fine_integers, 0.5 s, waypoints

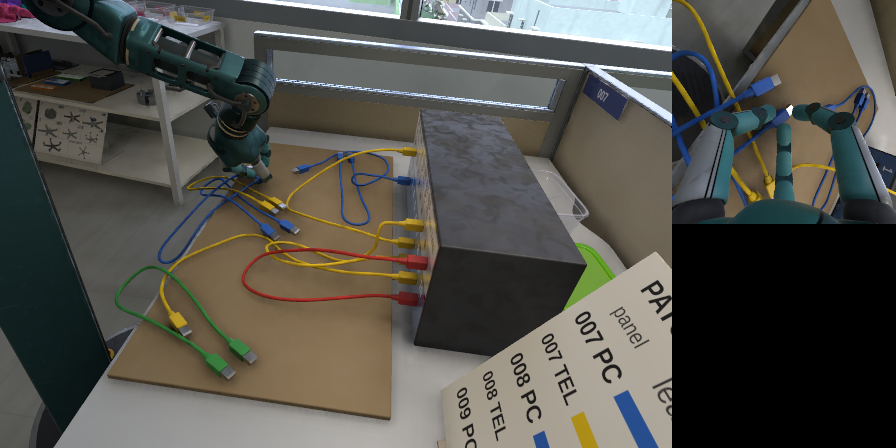R 294 8 34, 51 30 -81, 79 -54 30, 18, tips 0 -20 153, 18 10 152, -10 6 148. Base. Camera -55 -687 442, 52 64 -57, 81 -59 7
29407,770,3386,25754,15094,9767,1797,0,-2029,15252,1772,1023,15242,-962,555,14767,0,0,0

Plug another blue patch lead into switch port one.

29341,767,2400,25810,15088,9694,1672,0,-1941,15245,1300,732,15246,-1280,714,15244,-2,0,0
